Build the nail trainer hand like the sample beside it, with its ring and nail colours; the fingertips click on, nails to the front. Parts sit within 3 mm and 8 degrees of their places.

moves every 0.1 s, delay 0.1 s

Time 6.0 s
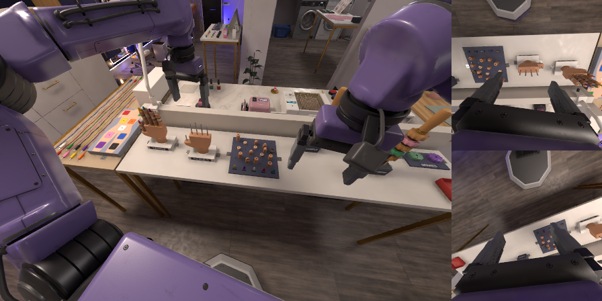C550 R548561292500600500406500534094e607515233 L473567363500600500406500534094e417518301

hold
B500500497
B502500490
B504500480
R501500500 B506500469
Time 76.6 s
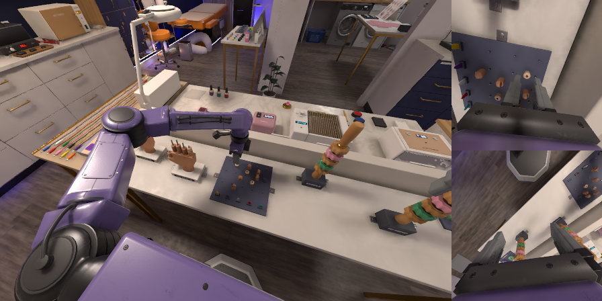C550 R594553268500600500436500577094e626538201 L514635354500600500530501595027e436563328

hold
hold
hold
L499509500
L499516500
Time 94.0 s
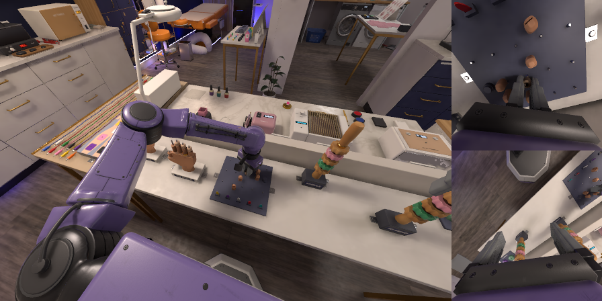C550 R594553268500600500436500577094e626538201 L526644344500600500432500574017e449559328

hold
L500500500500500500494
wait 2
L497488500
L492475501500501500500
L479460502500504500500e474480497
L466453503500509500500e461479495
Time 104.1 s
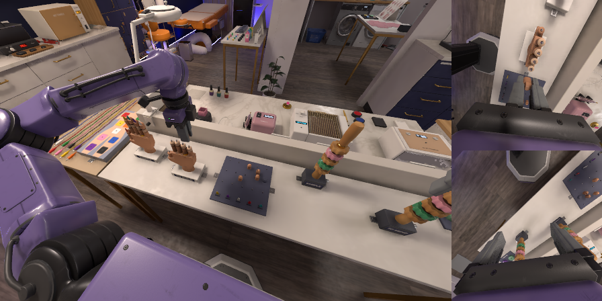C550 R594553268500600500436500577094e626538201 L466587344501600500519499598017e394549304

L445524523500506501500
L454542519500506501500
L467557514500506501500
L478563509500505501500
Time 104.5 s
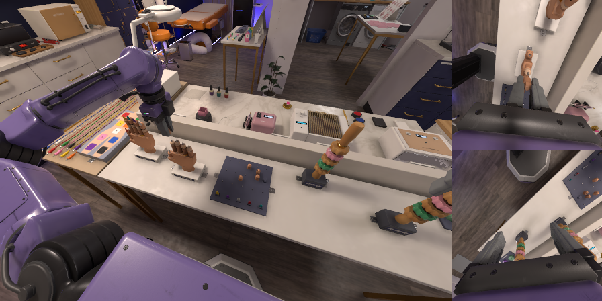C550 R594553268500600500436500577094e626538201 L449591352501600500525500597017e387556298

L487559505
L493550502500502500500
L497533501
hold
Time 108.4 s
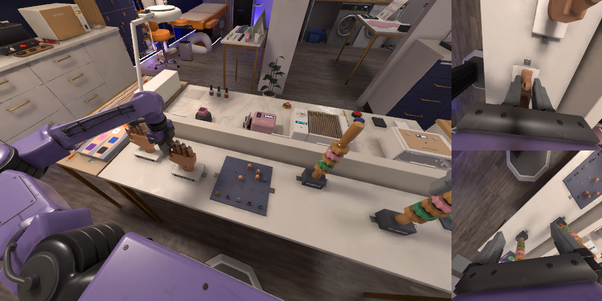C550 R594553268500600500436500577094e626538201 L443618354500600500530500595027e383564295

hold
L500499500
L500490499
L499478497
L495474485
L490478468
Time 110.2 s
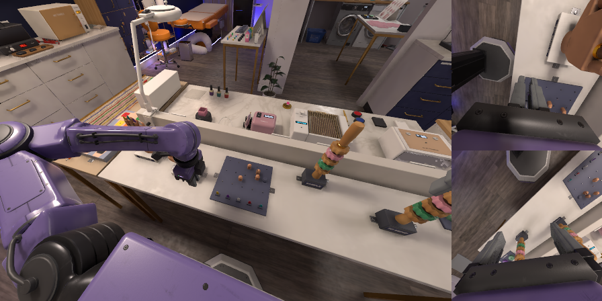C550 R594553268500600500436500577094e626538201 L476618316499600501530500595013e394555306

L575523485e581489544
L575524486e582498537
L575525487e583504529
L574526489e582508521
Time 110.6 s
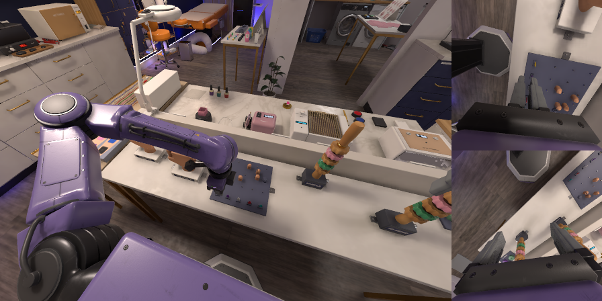C550 R594553268500600500436500577094e626538201 L499624311498600500530500595013e419549321

L566528491e571513514
L555527493e559515508
L537521495e539513504
L520513497
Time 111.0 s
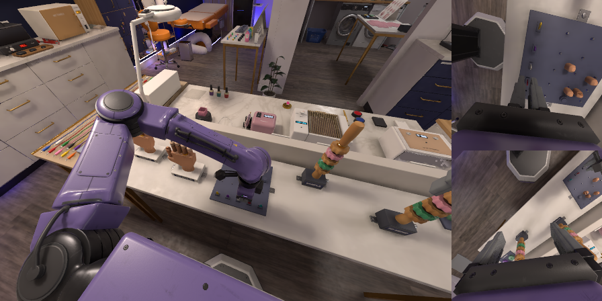C550 R594553268500600500436500577094e625538201 L520632309499600500530500595013e443552327

L508506499
hold
hold
hold
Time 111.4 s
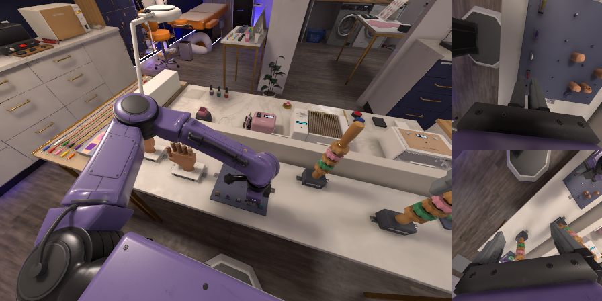C550 R594553268500600500436500577094e626538201 L525636308500600500530500595013e448554327

L501505501
L501510501
L500514501
L500514501
L500511501
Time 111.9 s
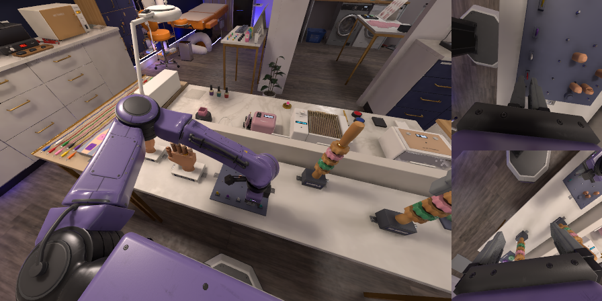C550 R594553268500600500436500577094e626538201 L526638308500600500530500595013e449555328

L500508500
hold
hold
hold
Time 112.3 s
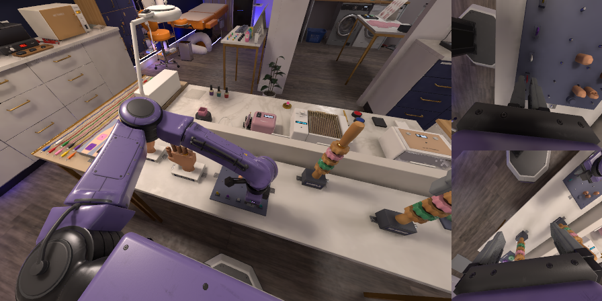C550 R594553268500600500436500577094e626538201 L526641308500600500530500595013e449557328

L500500500500500500487
hold
hold
hold
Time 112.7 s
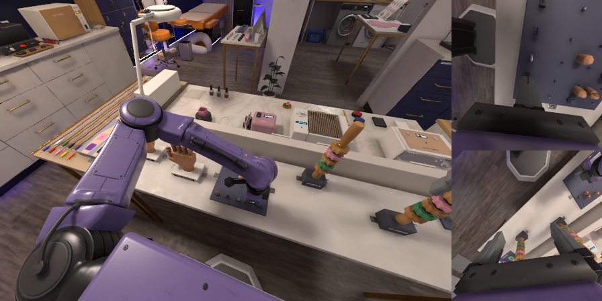C550 R594553268500600500436500577094e626538201 L526641308500600500530500595001e449557328

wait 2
L497490500
L491480501e487492499
L477470502
L461465503
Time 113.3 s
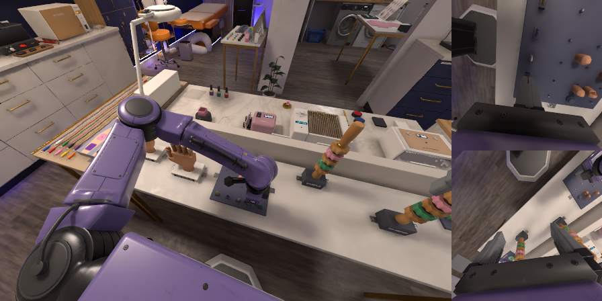C550 R594553268500600500436500577094e625538201 L525639308500600500530500595001e448556328

L448462504
L442461505e432483485
L439462506499500500500e428489479
L438463507e426494473
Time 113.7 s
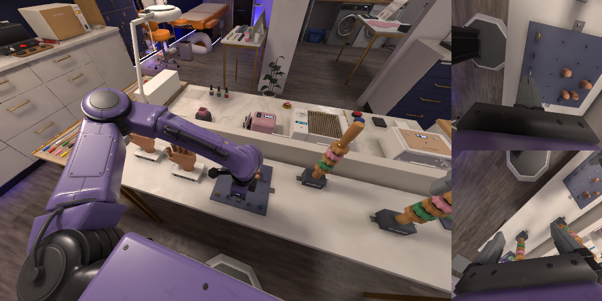C550 R594553268500600500436500577094e626538201 L511628310500600501530499595000e432549325

L438464508e426497467
L437464509e430503462
L437465511e433510458
L437466513
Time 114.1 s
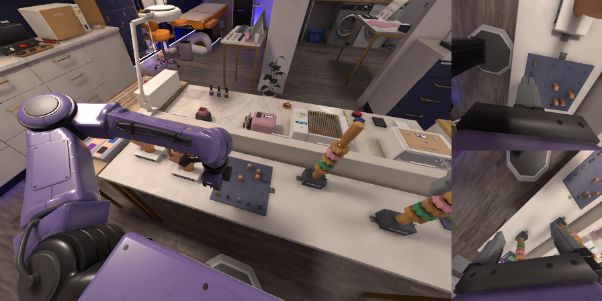C550 R594553268500600500436500577094e626538201 L492616312501600500530500595000e408548316

L436468515
L436469517
L436471519
L437472523
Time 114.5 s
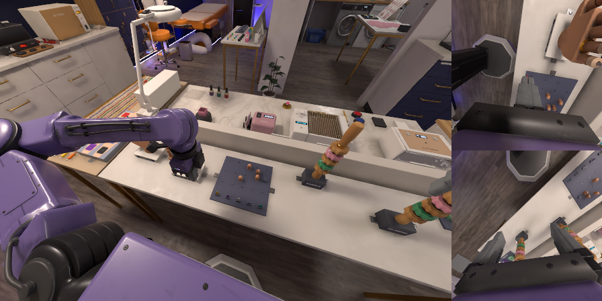C550 R594553268500600500436500577094e626538201 L472606317501600500530500595000e389555301

L438476528
L440480534
L446489543
L454498551
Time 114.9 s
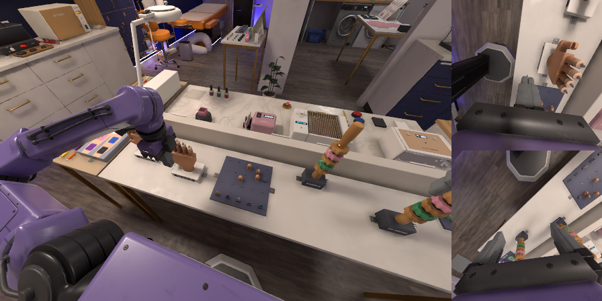C550 R594553268500600500436500577094e626538201 L453598325501600500530500595000e380564289

L469511557
L485522559
L499527553
L507527544
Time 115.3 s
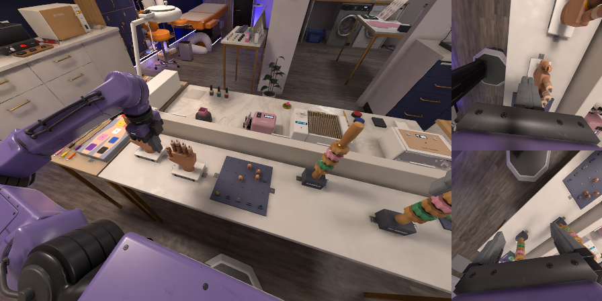C550 R594553268500600500436500577094e626538201 L442599341501600499530501595000e380565289

L507519528
L505511515
hold
hold
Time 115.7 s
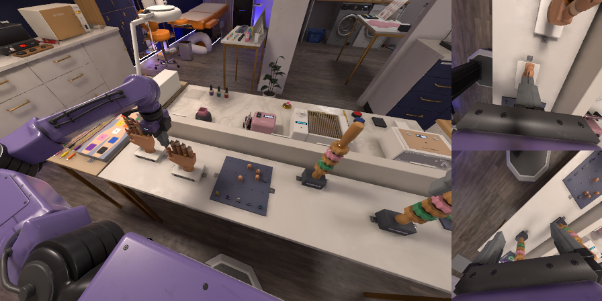C550 R594553268500600500436500577094e626538201 L443606352500600499530501595000e383561294

hold
hold
L500501500
L499504500
L499506500
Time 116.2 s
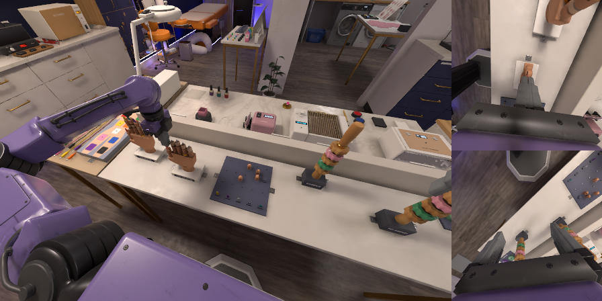C550 R594553268500600500436500577094e626538201 L444606353500600500530500595000e384561295

L499507501
L500507501
L501507501
L501508501
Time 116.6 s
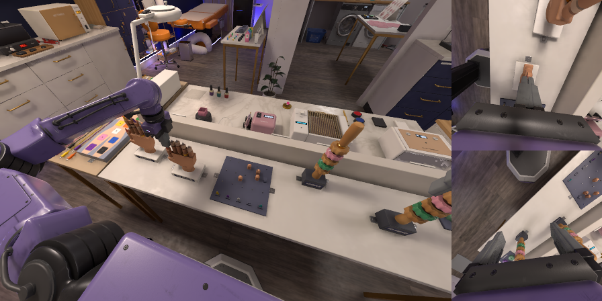C550 R594553268500600500436500577094e626538201 L443608353500600500530500595000e384561295

L500508500
L500508500
L500507500
L500505500
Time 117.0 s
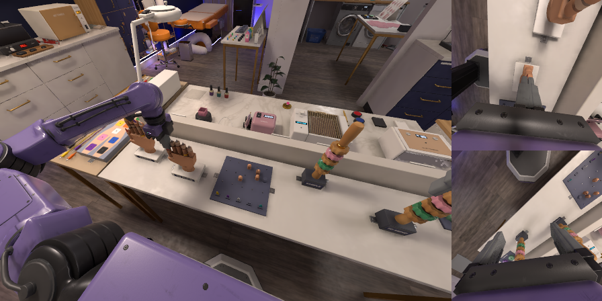C550 R594553268500600500436500577094e626538201 L444611353500600500530500595000e384562295

L500503500
hold
hold
L500501500500500500512
hold
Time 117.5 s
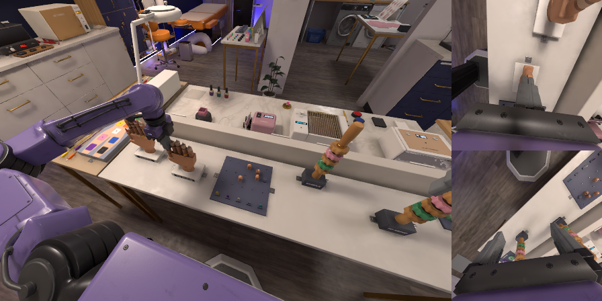C550 R594553268500600500436500577094e626538202 L443612353500600500530500595000e384562295

hold
hold
L500498499
L500488499
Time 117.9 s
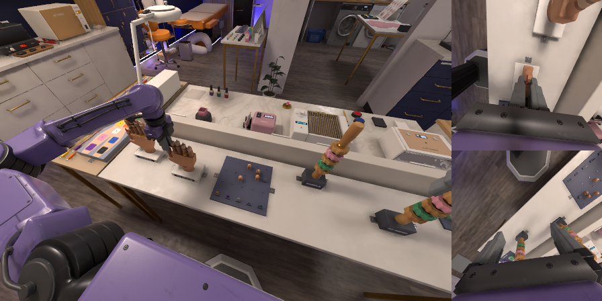C550 R594553268500600500436500577094e626538201 L444612353500600500530500595013e384562295

L501474500
L504456500
L508443500e508485509
L518437500500499500500
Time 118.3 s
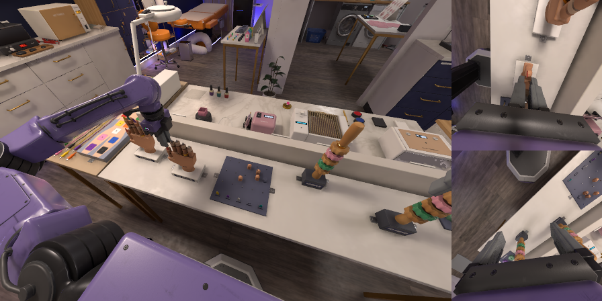C550 R594553268500600500436500577094e626538201 L444604353500600500530500595013e384560295

L529439500
L544452499500499500500
L556469499500499500515
L564489499500498500500
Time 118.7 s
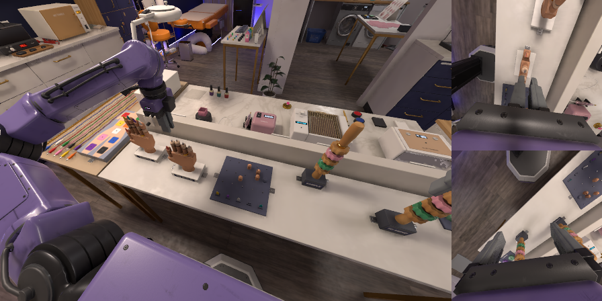C550 R594553268500600500436500577094e626538201 L453585353500600500529500596013e389552300

L568506499
L568520499500498500500
L566530499e542493529
L563536499500498499500e541500528
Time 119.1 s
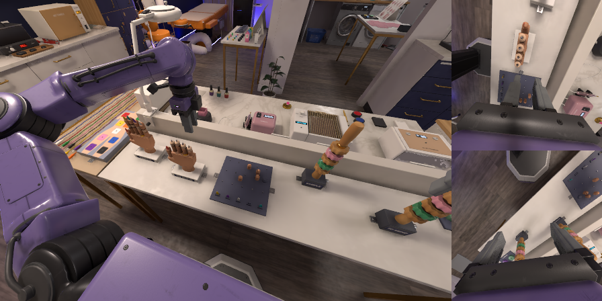C550 R594553268500600500436500577094e626538201 L474587353499600500527500596028e401543309

L561540499e542505527
L559543499500498499500e543507525
L558545499e545509524
L556547499501498499500e546512522
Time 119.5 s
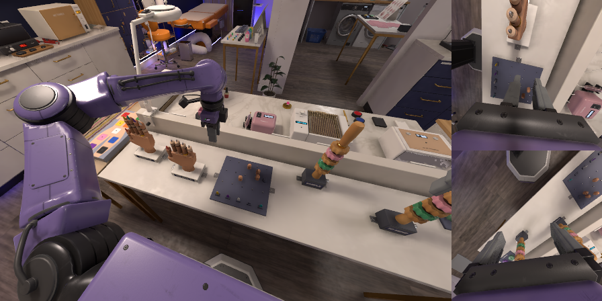C550 R594553268500600500436500577094e626538201 L493598352499600499525501597028e415543317

L555549499e547515520
L553551499501498499500e547519518
L552552500e548521515
L550554500500498499500e549525513
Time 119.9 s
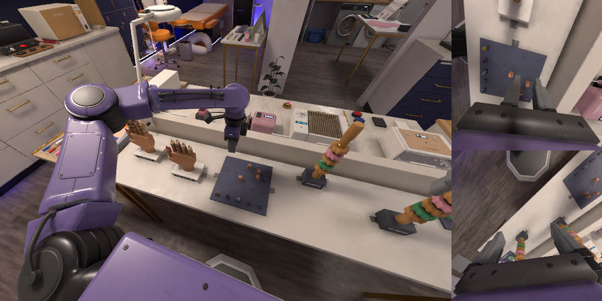C550 R594553268500600500436500577094e626538201 L511613352499600500523500597028e430547324

L548555500e548529510
L540551499
L531544499
L519531500
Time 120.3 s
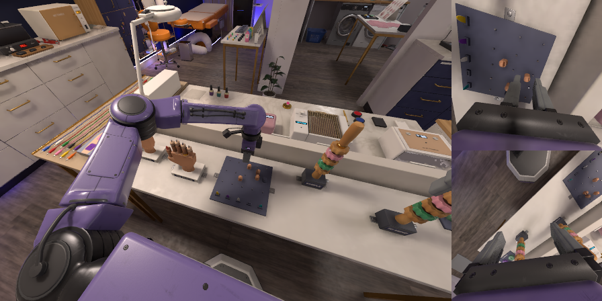C550 R594553268500600500436500577094e626538201 L525630352500600499522501598028e446555327

hold
hold
hold
L500501500
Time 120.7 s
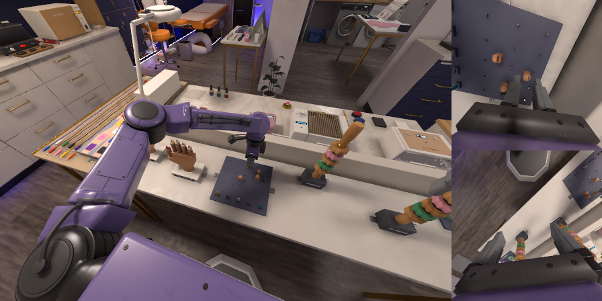C550 R594553268500600500436500577094e626538201 L529636352500600500522500598028e451559328

hold
L500504500
L500512500501502500500
L500519499501503500500
L500523499
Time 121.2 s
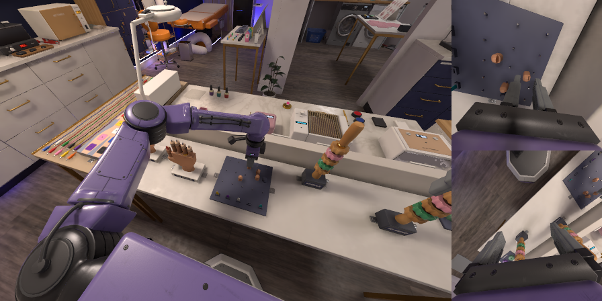C550 R594553268500600500436500577094e626538201 L529637352500600500522500598028e451559328

L501520500
L501515500
L500509500
L499505500
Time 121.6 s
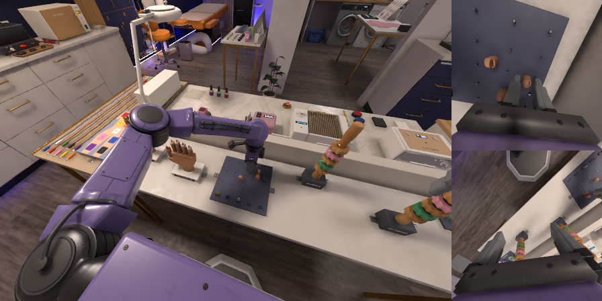C550 R594553268500600500436500577094e626538201 L529643352500600500524500597028e452562328

hold
hold
L500500500500500500473
hold
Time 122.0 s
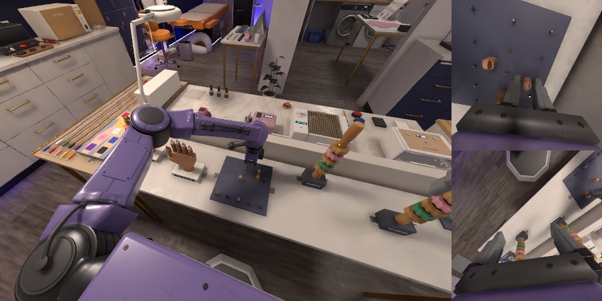C550 R594553268500600500436500577094e626538201 L529644352500600500524499597028e453563328

hold
hold
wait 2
L497490500e494497500
L493479499500502500500e488492500
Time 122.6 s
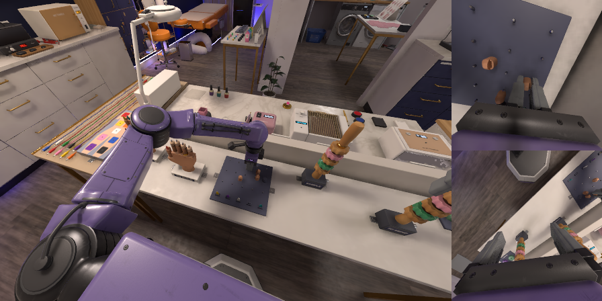C550 R594553268500600500436500577094e626538201 L529644352500600500524499597017e453563328

L483468499500510500500e477487500
L474464497499520500500e467485499
L469466497499530500500e465489499
L470471497499537500500e466493498
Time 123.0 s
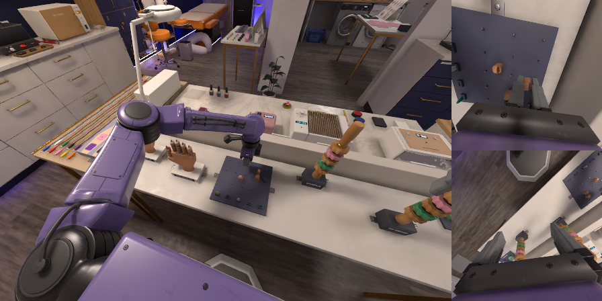C550 R594553268500600500436500577094e625538201 L524635351501600501536499593017e447559328

L473475498500542501500e469497497
L475477498500545501500e473499497
L475479498500545501500e472501496
L475479498500545500500e474502496
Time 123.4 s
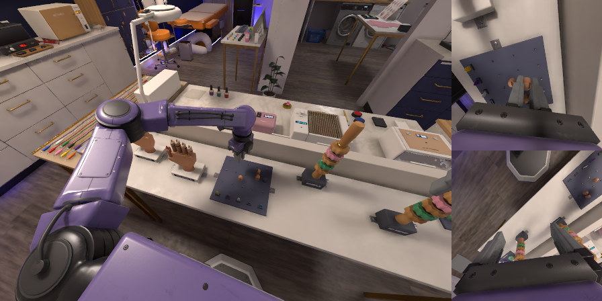C550 R594553268500600500436500577094e626538201 L515627350500600500573500568017e436558327

L475480498500545500500e473503495
L475479498500546500500
L475479498500546500500
L475479498500545500500
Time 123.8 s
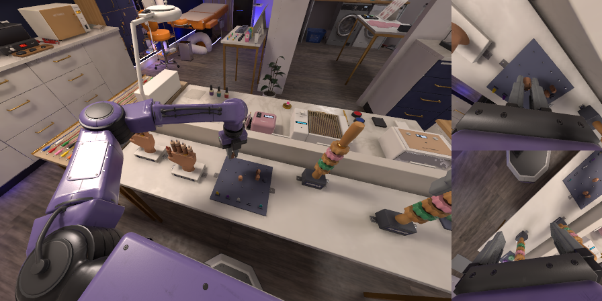C550 R594553268500600500436500577094e626538201 L507620350501600500597499525017e428558326

L475480497500545500500e477504493
L475480497500545500500
L475481498500546501500
L474481498500546501500
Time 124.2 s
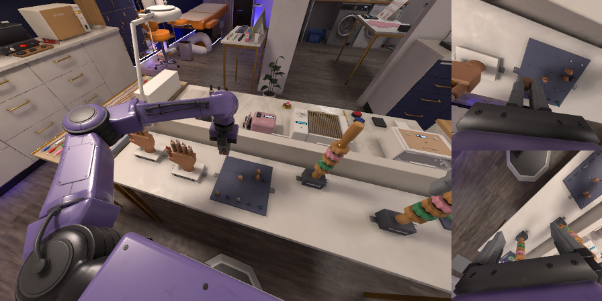C550 R594553268500600500436500577094e626538201 L499614349501600500597499476017e420559324

L474481498500546501500
L474480498500545500500e478505490
L474481498500545500500e479506490
L474481498500545500500e480507490
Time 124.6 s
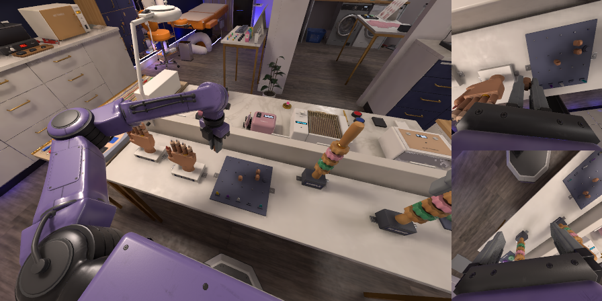C550 R594553268500600500436500577094e626538201 L491608348500600500574500433017e413560321

L474482498500545500500
L473482497500545500500
L473483497500546500500
L472484497500546501500
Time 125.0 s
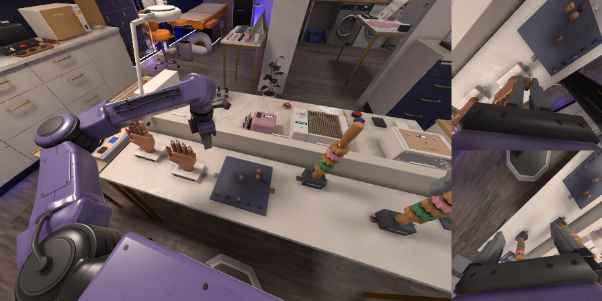C550 R594553268500600500436500577094e626538201 L483602348501600500533500406017e406562317

L469484497500545501500
L467485497500542501500
L468493497500533500500
L472501498500524500500
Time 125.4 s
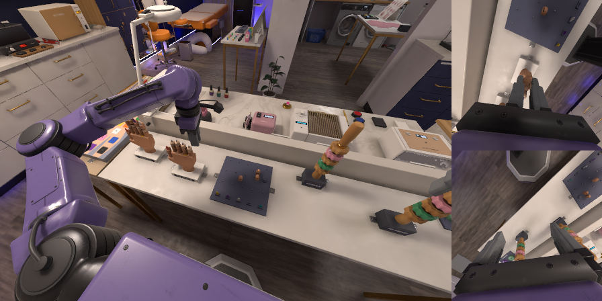C550 R594553268500600500436500577094e626538201 L473597347500600500486500401017e400562313

L481505498
hold
hold
L499500500
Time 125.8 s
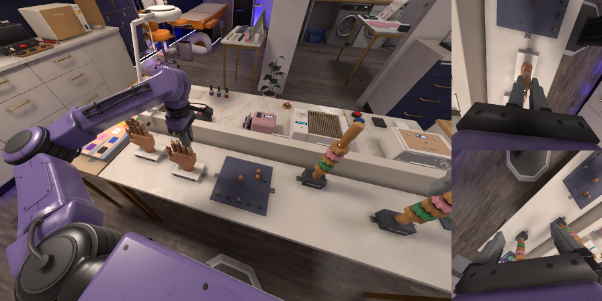C550 R595553268500600500436500577094e626538201 L467598346501600500470500405017e395564309

hold
hold
L500505500e500508501
L500509500e500511501
